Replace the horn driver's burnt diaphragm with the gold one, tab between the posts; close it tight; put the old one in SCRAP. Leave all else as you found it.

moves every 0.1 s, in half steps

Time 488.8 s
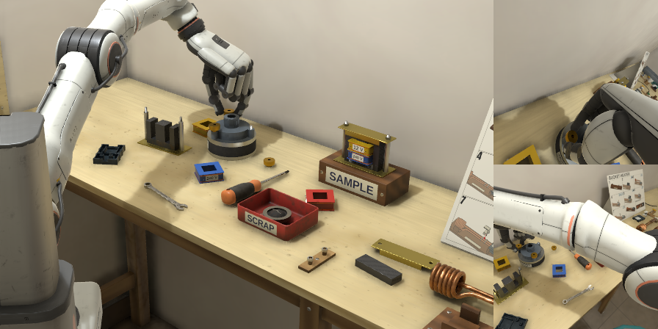C526 R490678694500600499597500478011t521543676i522588679m509563589r486560580l469559573e429614598

R499496497502452501500t500498499i500502499
R499494497503446499500t500498500i500502500
R499494497503440499500t500495500i499506500m500498504r500499502l500499502
R499494497503436499500t500497500m500499506r500499505l501496504
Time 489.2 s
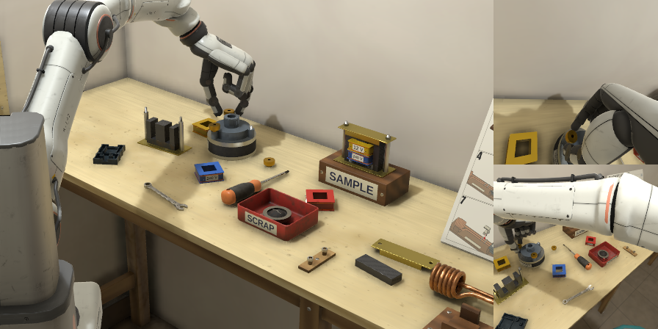C526 R490677694500600499598500520016t521539676i522592678m509562591r486559581l469558574e428598587

R499496497503436499500m500497508r501496507l501497507
R499496497504436501500m499500510r500498508l501499504
R501496496504438501500t501500501r500500506l501500503
R501496496504440501500m500501506r500501505l501500502
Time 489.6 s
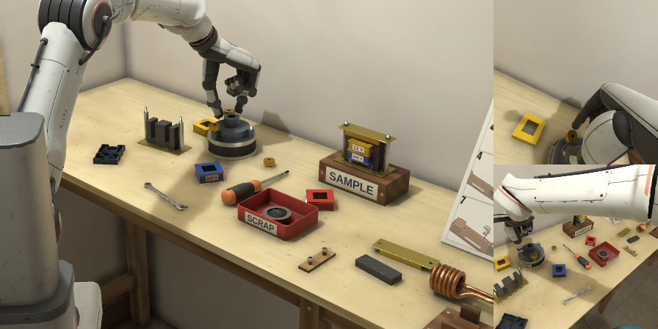C526 R490678694500600499577501563018t521539677i522595678m509561601r486557590l470556579e430590577

R501496498502444501500r500500503l500500502
R503496499503452499500m500501503r500500503l500500502
R503498499504466499500l500500503
R501500498504480501500
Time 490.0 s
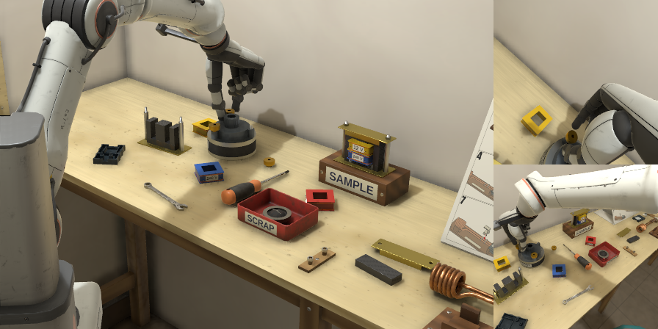C526 R490678694501600500554500584019t521539677i522595678m509562605r486557593l469556583e433588573

Rm500500501l501500502
hold
hold
Rt500505500i500495500l500500501
Rt500506500i500494500
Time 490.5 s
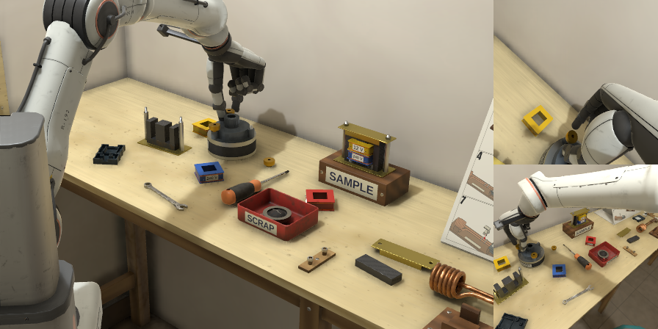C526 R490678694500600500553500585017t521540677i522594678m509562605r486557594l470556584e433588573

Rt500506500i500494500
R499498497500502500500t500506500i500493500
Rt500501500i501493500
R499498497500504500500t500503499i500496499
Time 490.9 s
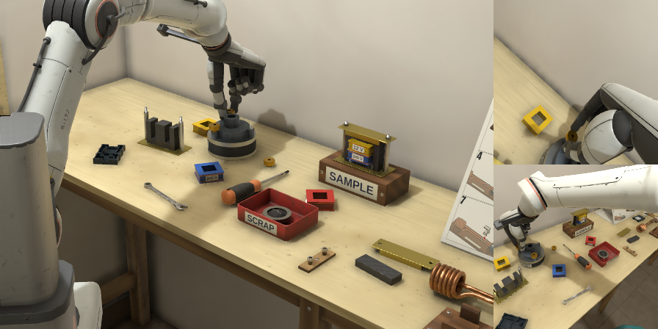C526 R490678694500600500553500585009t521545677i522588679m509562605r486557594l470555585e433588573

R499500497500516500500t500508497i501493497m500500498r500500498l501500498
R499500497500532500500t501513496i502489496m500499495r500500496l501501496
R499498497500546500500t502514496i502487496r500500496
R499498497498554499500m500500495r500500496l501501496
